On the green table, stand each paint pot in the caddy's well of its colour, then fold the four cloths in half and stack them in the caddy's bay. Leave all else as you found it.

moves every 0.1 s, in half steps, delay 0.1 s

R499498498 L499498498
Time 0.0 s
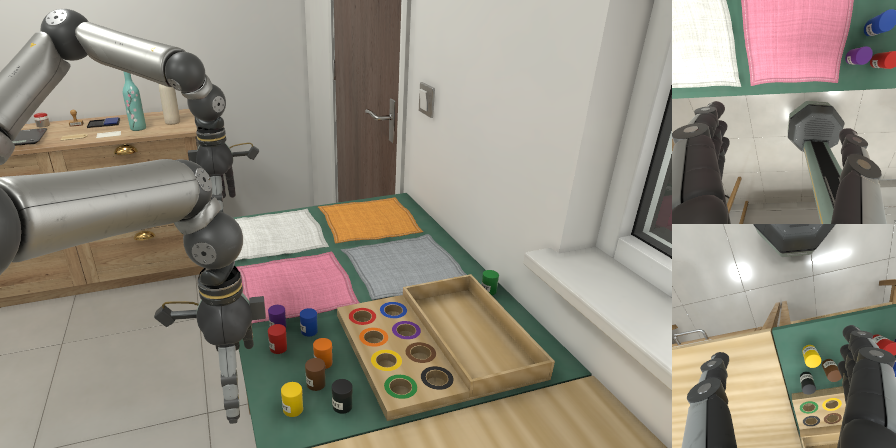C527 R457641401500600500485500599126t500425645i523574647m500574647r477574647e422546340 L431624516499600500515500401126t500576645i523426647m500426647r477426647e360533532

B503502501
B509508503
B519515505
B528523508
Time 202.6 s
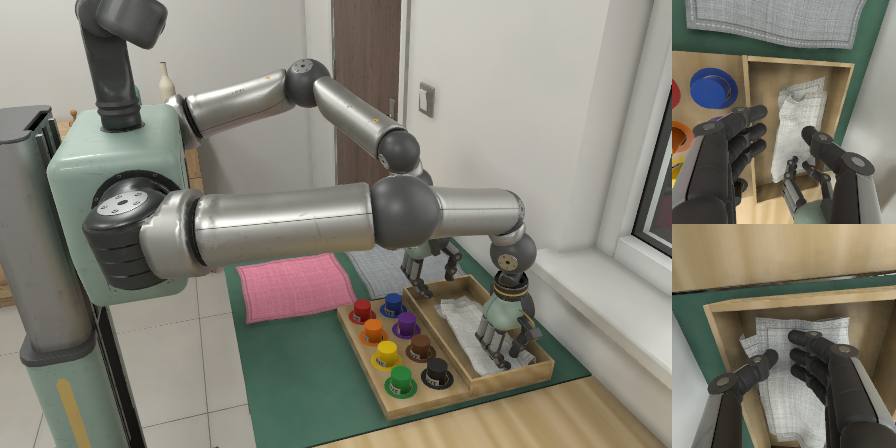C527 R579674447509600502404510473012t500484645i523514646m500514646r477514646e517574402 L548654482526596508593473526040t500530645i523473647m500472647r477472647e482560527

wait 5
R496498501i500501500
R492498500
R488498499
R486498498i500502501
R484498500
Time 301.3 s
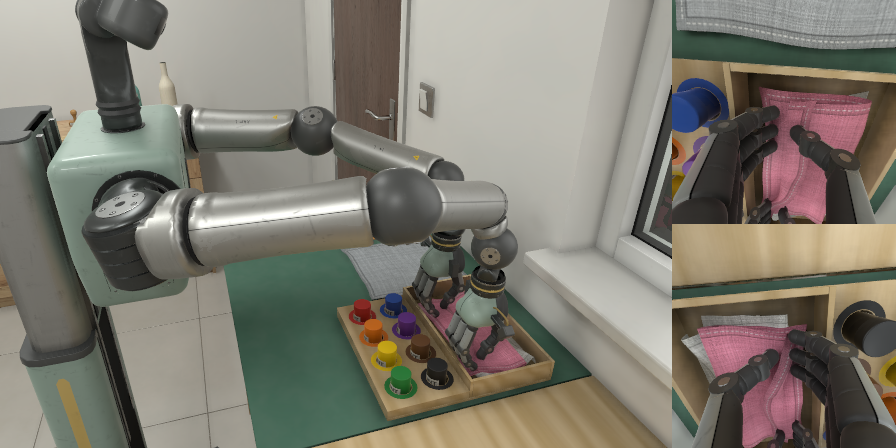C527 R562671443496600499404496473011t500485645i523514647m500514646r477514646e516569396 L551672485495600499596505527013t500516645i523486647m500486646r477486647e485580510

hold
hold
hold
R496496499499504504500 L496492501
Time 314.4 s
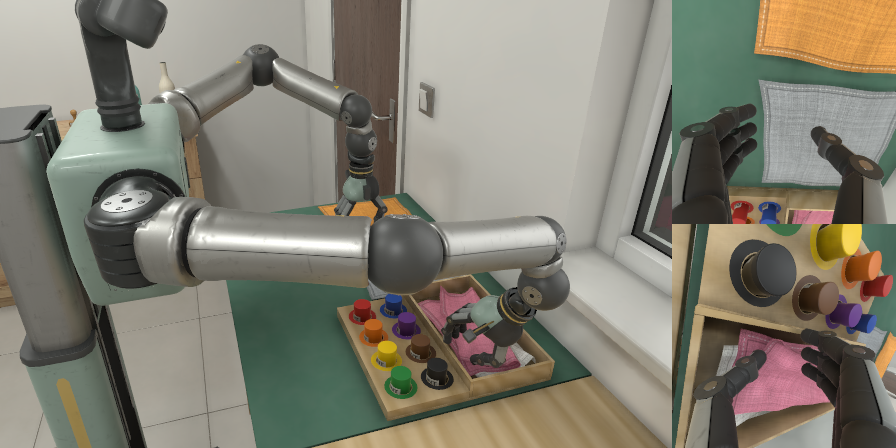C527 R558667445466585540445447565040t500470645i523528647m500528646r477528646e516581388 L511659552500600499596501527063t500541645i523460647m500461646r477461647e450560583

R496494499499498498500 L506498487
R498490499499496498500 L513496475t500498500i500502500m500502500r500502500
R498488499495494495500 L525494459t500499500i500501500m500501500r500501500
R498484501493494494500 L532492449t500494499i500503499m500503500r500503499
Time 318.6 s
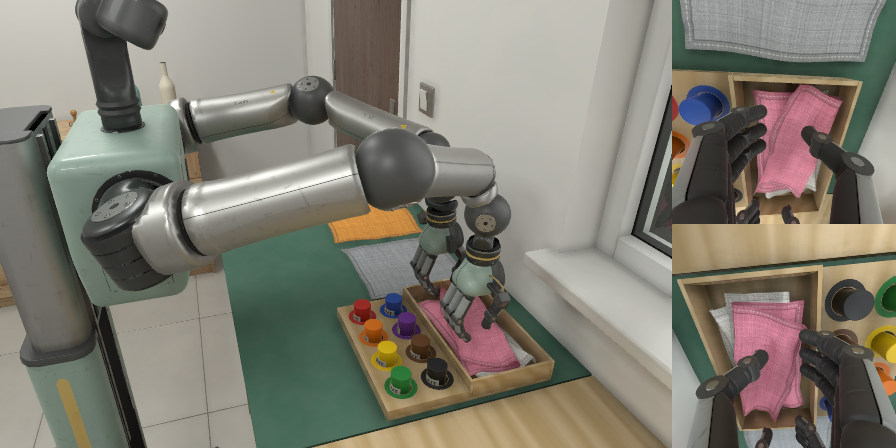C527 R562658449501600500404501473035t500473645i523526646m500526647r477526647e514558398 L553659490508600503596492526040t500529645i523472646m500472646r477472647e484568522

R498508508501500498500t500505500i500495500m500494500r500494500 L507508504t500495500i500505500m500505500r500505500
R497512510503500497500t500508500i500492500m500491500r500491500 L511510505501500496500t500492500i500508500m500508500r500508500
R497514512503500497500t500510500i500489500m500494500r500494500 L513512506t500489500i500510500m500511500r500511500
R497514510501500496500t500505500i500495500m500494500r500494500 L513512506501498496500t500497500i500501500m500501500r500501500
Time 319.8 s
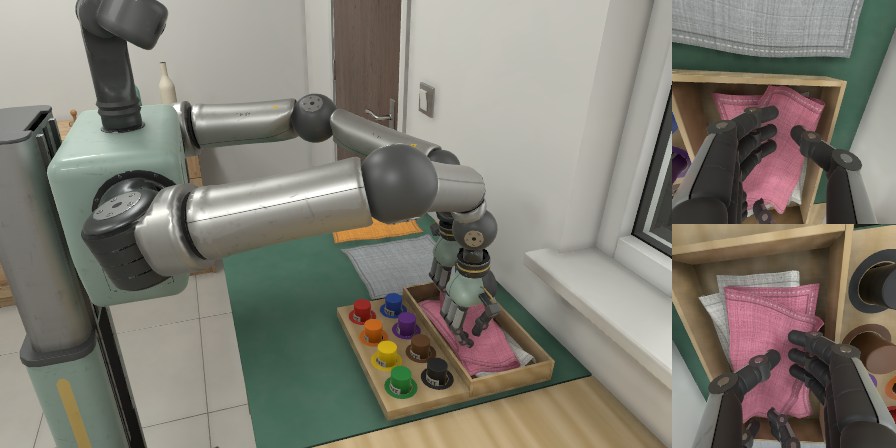C527 R562667455508600502404508473006t500488643i523513646m500511646r477511646e515563399 L563668492514599504595485526012t500515644i523486646m500485646r477486646e485575516

R498510501t500496502i500501501 L498508501t500497499i500502500m500501500r500502499
R498510501m500501501r500501501 L497508503t500494498i500503499m500503499r500503499
R498508501 L495508503t500502502i500499501m500499501r500499501
R496508499 L496508501t500501501i500500501m500500501r500500501
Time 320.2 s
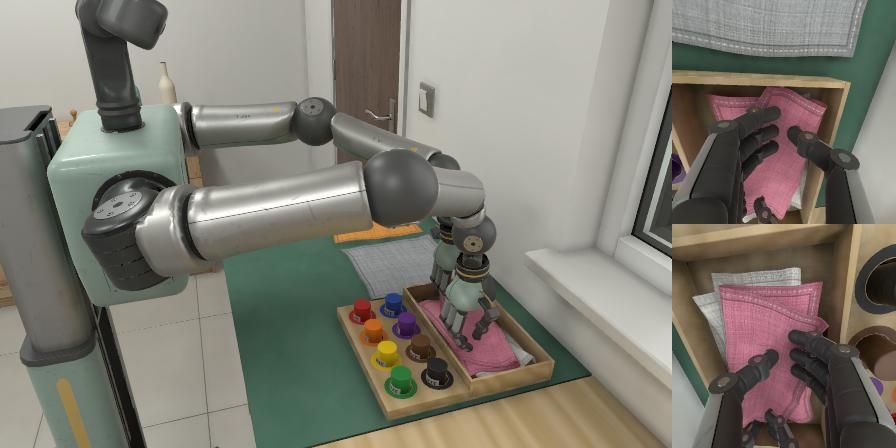C527 R562670455508600502404508473012t500485645i523514647m500514647r477514647e515565400 L563670492514599504595485526006t500511642i523488645m500488645r477488645e486576515

R498506499 L494506500t500505502i500498501m500498501r500498501
R498506499 L492504498t500503501
R499502498 L490502497
R499500496 L489500495
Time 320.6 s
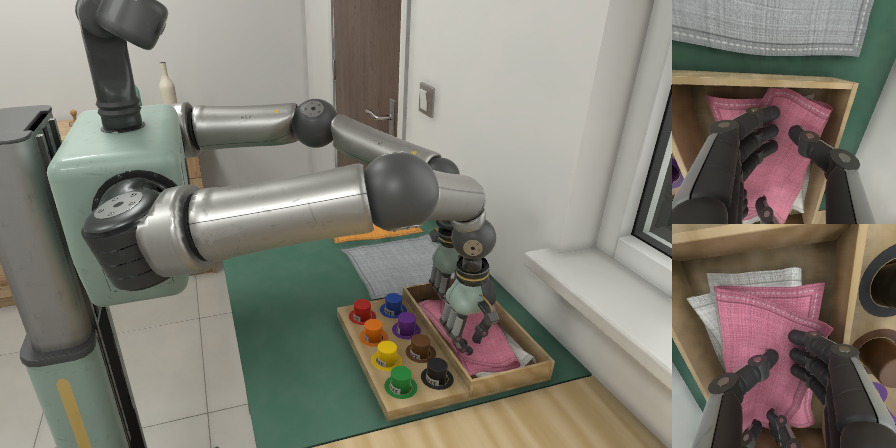C527 R562671455508600502404508473012t500484645i523514647m500514647r477514647e516566400 L563671491514599504595485526011t500515644i523486646m500486646r477487646e486577515

R500498494 L489498495499500502500
R500498494 L487498494
R500498494 L487498494
R500498494 L489498495
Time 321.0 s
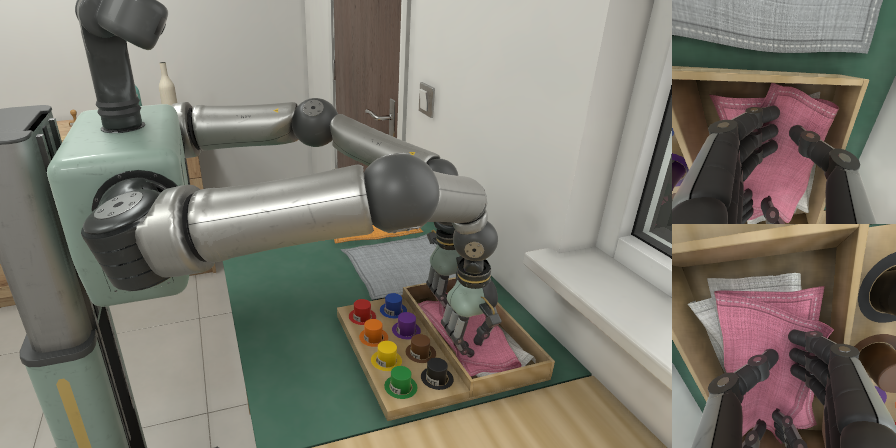C527 R563671453508600502404508473012t500484645i523514647m500514647r477514647e516566399 L561671490513599504596486526012t500515645i523486646m500486646r477486646e486577516

R500498494 L489498495
R502498494 L487498494499500502500
R501498496 L487498494
R499498496 L489498495499500502500
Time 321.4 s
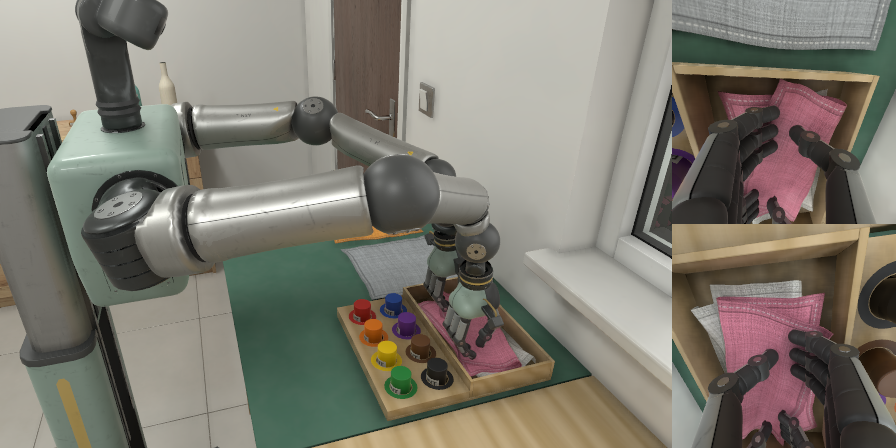C527 R564671452508600502404508473012t500484645i523514647m500514647r477514647e516566398 L559671488512599504596487526012t500515645i523486646m500486646r477486646e486577516

R499498496 L490498497
L490498497
R498498499
L496498501
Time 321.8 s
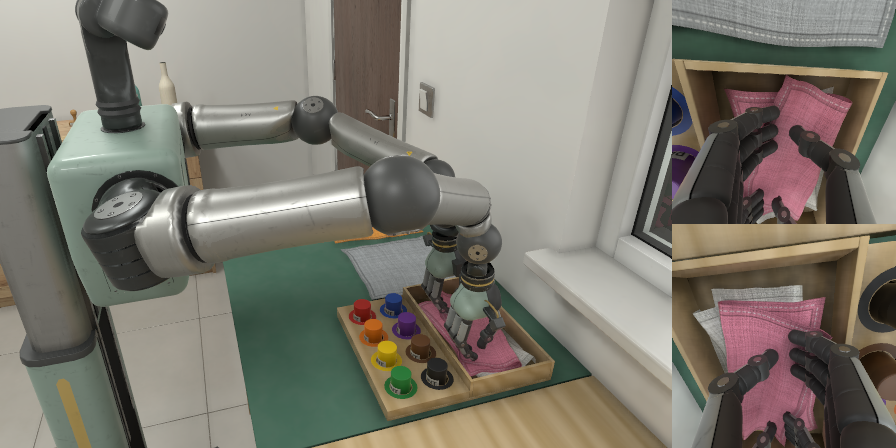C527 R564671451508600502404508473012t500484645i523514647m500514647r477514647e516566398 L558671487512599504596488526012t500515645i523486646m500486646r477486646e486576517

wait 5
R498496501
hold
hold
R498498501
hold
hold
R498494501 L495494503
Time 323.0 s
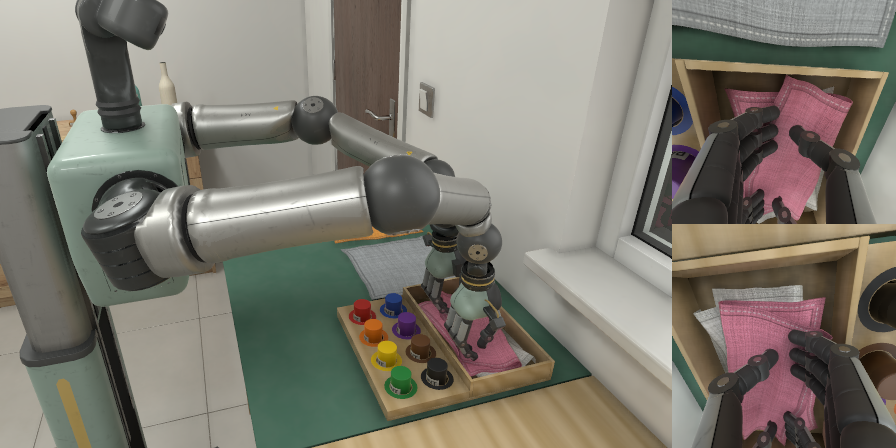C527 R564671451508600502404508473012t500484645i523514647m500514647r477514647e516566398 L558671487512599504596488526012t500515645i523486646m500486646r477486646e486576517

R498490501 L495490503t500503500i500498500m500498500r500497500
R498486501 L497486505499498498500t500504500i500496500m500496500r500495500
R498482501 L494484507r500496500
R498480501 L492482508
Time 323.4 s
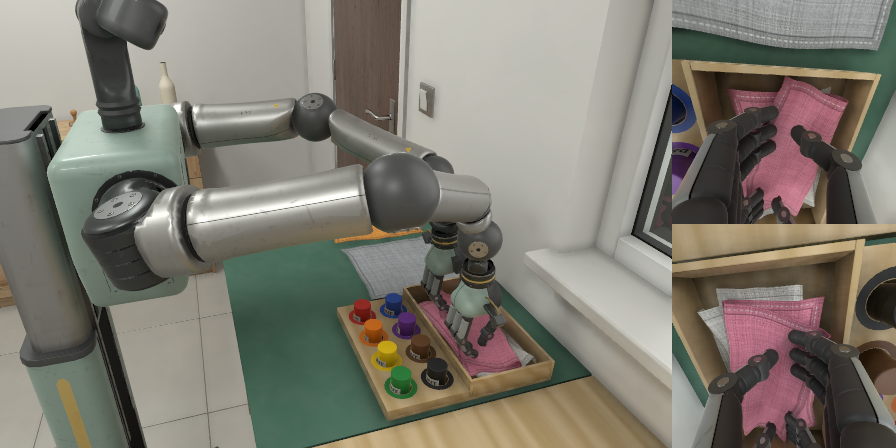C527 R564669451508600502404508473012t500484645i523514647m500514647r477514647e515565397 L558669488513599503595487527017t500518645i523484646m500484646r477484646e485575518

R498482499t500498500i500501500m500502500r500502500 L494484509501500498500t500502500i500498500r500498500
R501484498t500496500i500504500m500504500r500504500 L491490510t500505500i500495500m500495500r500495500
R505484497 L490496516t500508500i500492500m500492500r500492500
R507484498 L489500518t500510500i500491500m500491500r500491500
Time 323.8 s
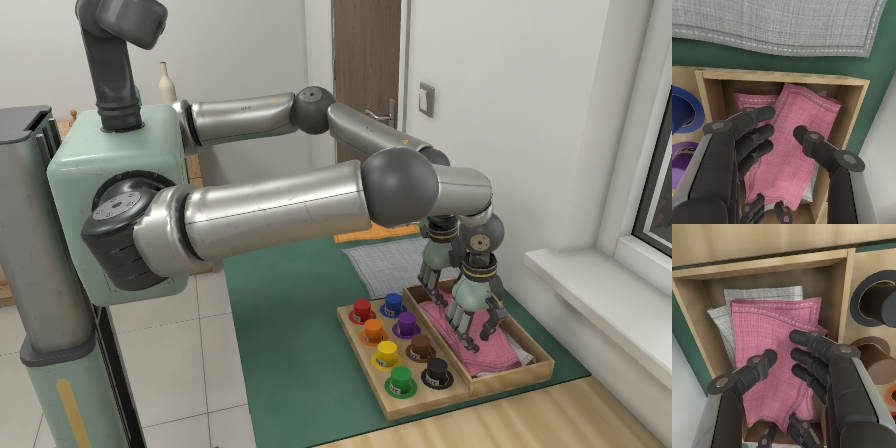C527 R565666451508600502404508473016t500482645i523516647m500516647r477516647e515563397 L556667490514599504595486527023t500521645i523480646m500480646r477480646e485572522

R505486497i500501500 L488500515
R503488497t500497500i500503500m500503500r500503500 L490502514
R503490497 L492504508
R501494496i500502500 L495506505
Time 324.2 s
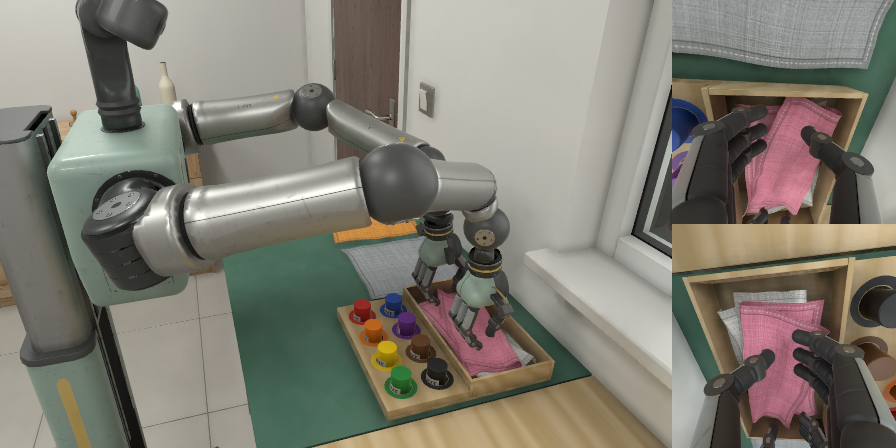C527 R566663450508600502404508473022t500479645i523519647m500519647r477519647e515562397 L555668493513599503595486527039t500529645i523473647m500473646r477472646e485572526

R501496496 L495508503
L496510501
R499496498 L498510501501500498500
R499496498 L498508501
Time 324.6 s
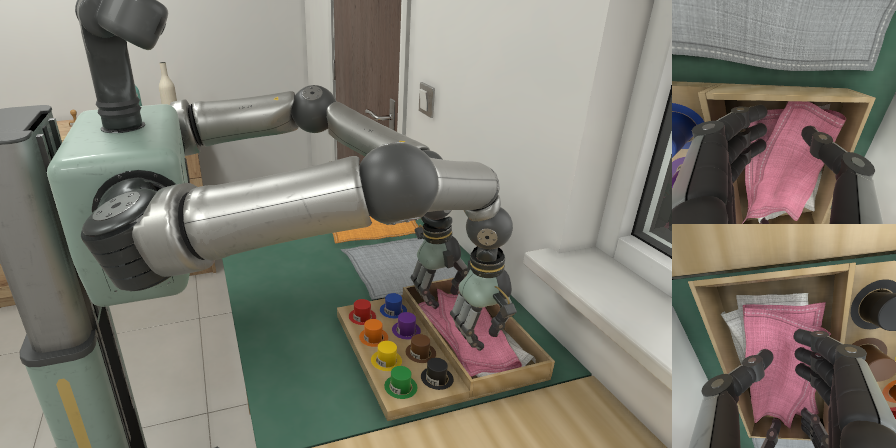C527 R567663449508600502404508473024t500478645i523520647m500520647r477520647e515562397 L555670493513599503595486527040t500530645i523472647m500472646r477472646e485573527

R499496498 L497506503t500499500i500502500m500501500r500501500
R499498498 L501504502t500495500i500505500m500505500r500505500
R499498498 L503502503t500492500m500508500r500508500
R499498498 L503500503t500496500i500505500m500504500r500505500
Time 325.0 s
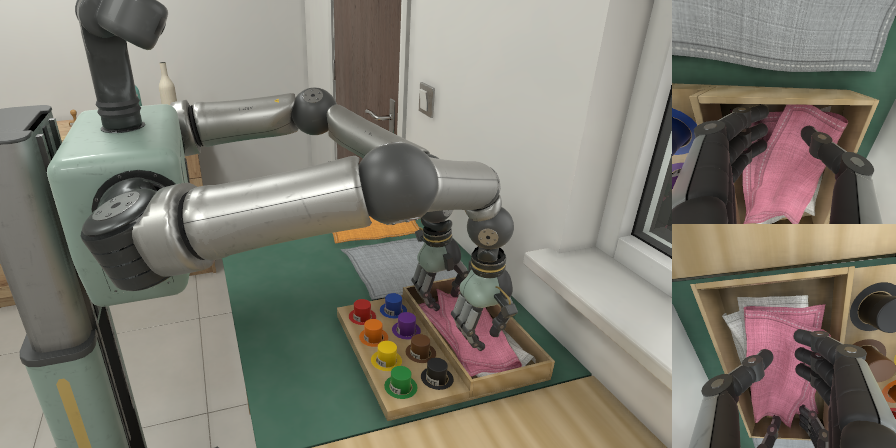C527 R567663448508600502404508473024t500478645i523520647m500520647r477520647e514561396 L555672493514599504595485527033t500527645i523476647m500476646r477476646e485574526

R499498498 L505500503t500496500i500505500m500504500r500505500
R499498498 L505500503t500496500i500505500m500504500r500504500
R499498498 L505500503t500494500i500505500m500505500r500505500
R499498498 L505500503t500492500i500505500m500504500r500505500
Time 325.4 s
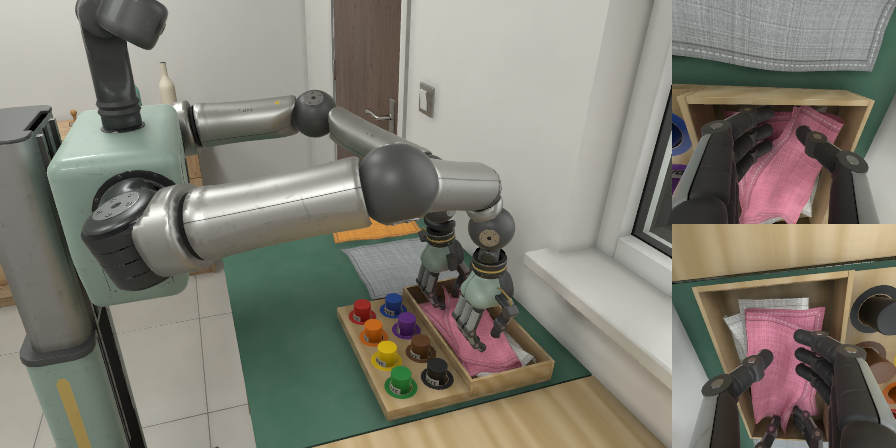C527 R568663448508600502404508473024t500478645i523520647m500520647r477520647e514561396 L557672494514599504595485527025t500522645i523481647m500480646r477480646e485575525

R499498498 L505500503499500502500t500496500i500505500m500504500r500505500
Re504514501 L505498503499500504500t500496500i500505500m500504500r500505500
L505498503t500496500m500504500r500504500
R496498499 L503498503499500502500t500497500i500501500m500501500r500501500
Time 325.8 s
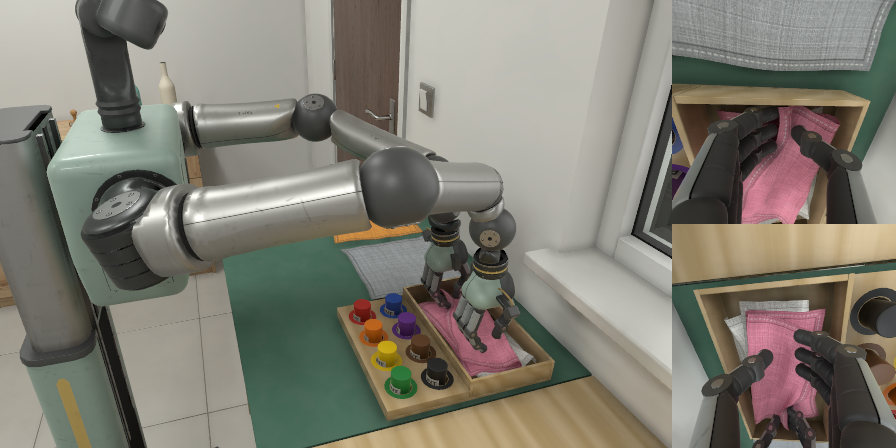C527 R568663447508600502404508473024t500478645i523520647m500520647r477520647e515562395 L559672494512599503595487527014t500517645i523486647m500485646r477486647e485576522

L501498502t500491497i500504499m500504499r500504499
Lt500486494i500508497m500507497r500507497
Lr500507497
L495500503t500492497m500505499
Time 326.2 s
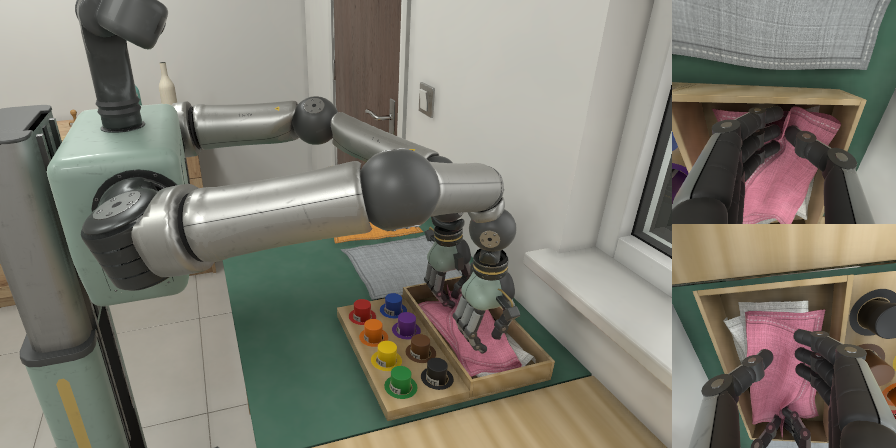C527 R568663447508600502404508473024t500478645i523520647m500520647r477520647e515563394 L560672494511599503596488527000t500507641i523493644m500489645r477492644e486577519

Lt500498499i500501500m500503499r500501500
Lt500500501i500499501m500503500r500499501
Lt500502501i500498502m500502500
Lt500503501i500498501m500501500r500498501
Lt500502501m500501500r500499501
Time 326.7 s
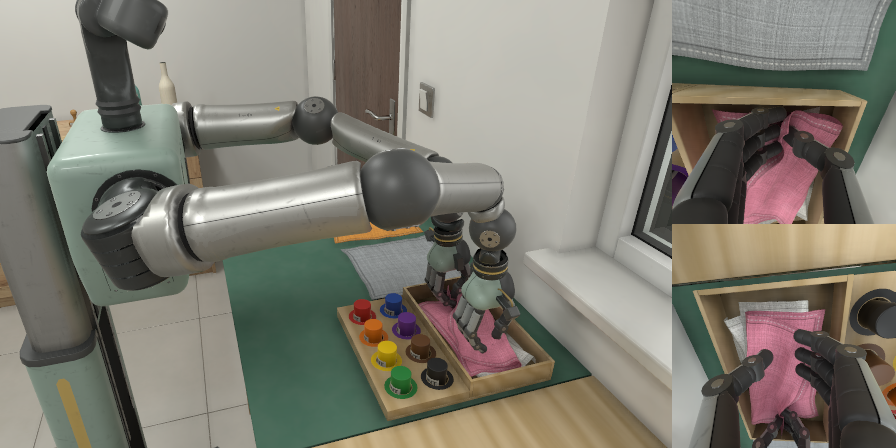C527 R568663447508600502404508473024t500478645i523520647m500520647r477520647e515563395 L560672494511599503596488527000t500507642i523493645m500489646r477492645e486577520

Lt500502501
Lt500502501i500499501r500499501
Lt500502501
Lt500502501m500499500
Lt500502501i500499500
hold
Lr500499500
Lt500503501i500497500r500497500
Lt500499501i500502501m500502501r500502501
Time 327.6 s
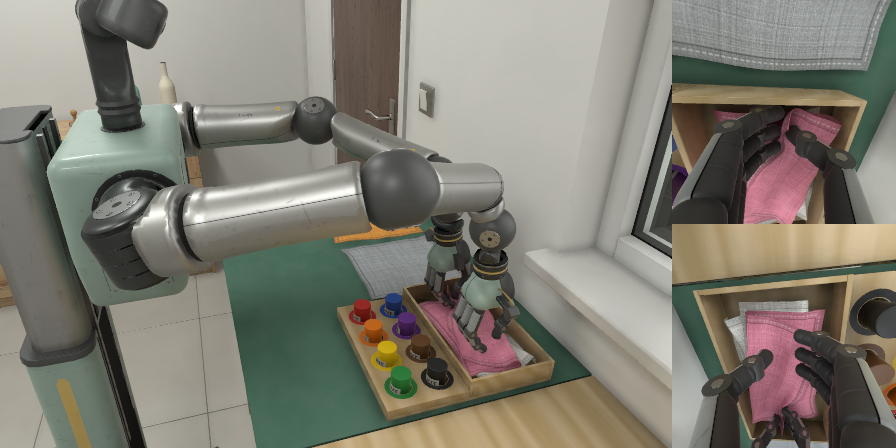C527 R568663447508600502404508473024t500478645i523520647m500520647r477520647e515563395 L560672494511599503596488527005t500511644i523490646m500489646r477490646e486577520

Lt500497501i500504501m500503501r500504501
Lm500504500
Lt500495500i500506500m500505500r500506500
Lt500495500i500506500m500506500r500506500
Lt500494500i500506500r500506500
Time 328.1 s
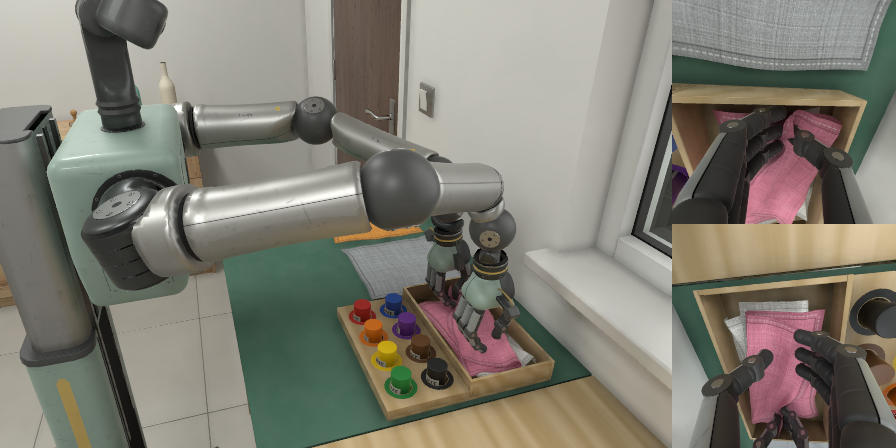C527 R568663447508600502404508473024t500478645i523520647m500520647r477520647e515563395 L560672494511599503596488527001t500509645i523494647m500491647r477494647e486577520

Lt500494499i500504499m500508498r500505499
Lt500494498i500503499m500506498
Lt500488494i500506497m500510496r500506497
Lt500482491i500508496m500514494r500508496
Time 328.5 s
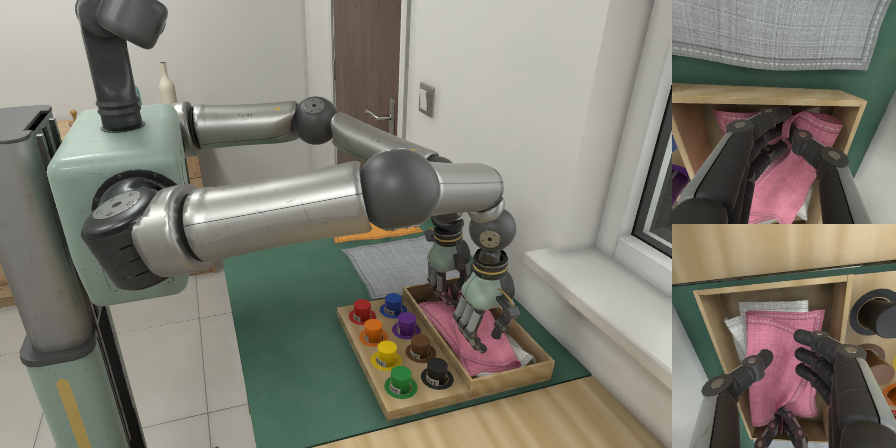C527 R568663447508600502404508473024t500478645i523520647m500520647r477520647e515563395 L560672494511599503596488527000t500508647i523500647m500491649r477499647e486577520

Lt500481490i500508496r500508496
hold
hold
Li500501500m500517493
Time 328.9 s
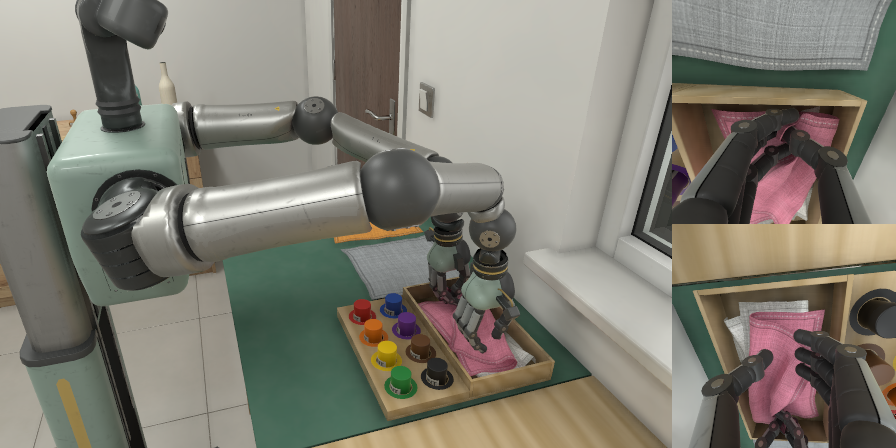C527 R568663447508600502404508473024t500478645i523520647m500520647r477520647e515563395 L560672494511599503596488527000t500504645i523507643m500489649r477506644e486577520

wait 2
L496496501
L494494498
L492492498499500502500
L492490498
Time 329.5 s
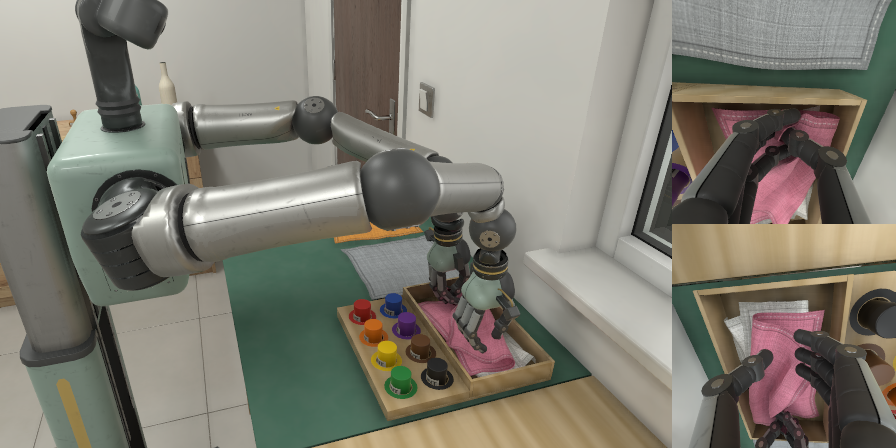C527 R568663447508600502404508473024t500478645i523520647m500520647r477520647e515563395 L560672494511599503596488527000t500503644i523508643m500488649r477507643e486577519

L492488498
L492490498499502502500
L492490498
L491492495499500502500
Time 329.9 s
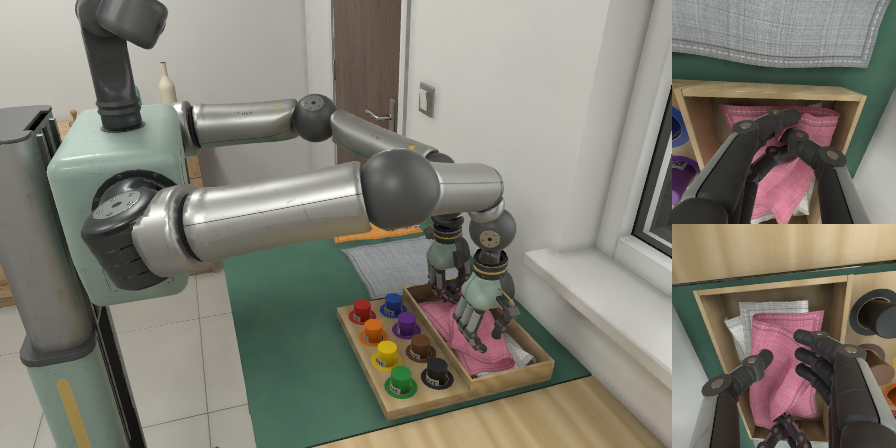C527 R568663447508600502404508473024t500478645i523520647m500520647r477520647e515563395 L559670493510599503596490526000t500503644i523508643m500488649r477507643e486576519

L489494495
L488494493498500501500
L487494494497500503500
L487496494499500504500
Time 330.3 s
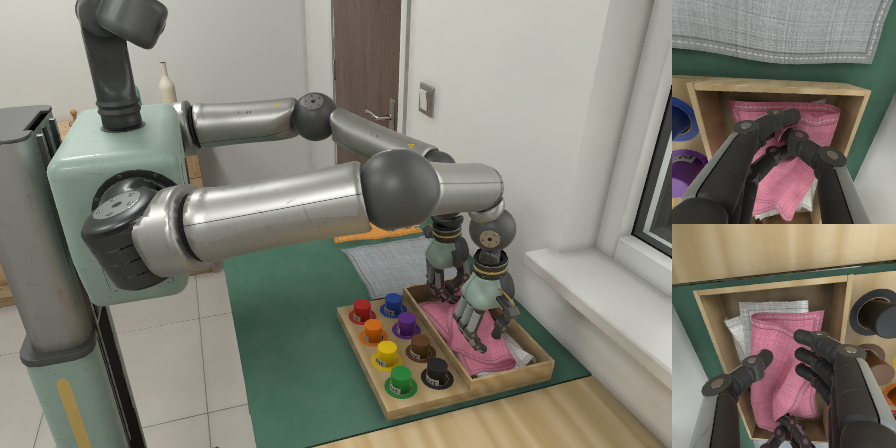C527 R568663447508600502404508473024t500478645i523520647m500520647r477520647e515563395 L557669492509600502596491526000t500503644i523508643m500488649r477507643e485575519

L488496493499500504500
L488496491499500504500
L488496493
L487496494499500502500
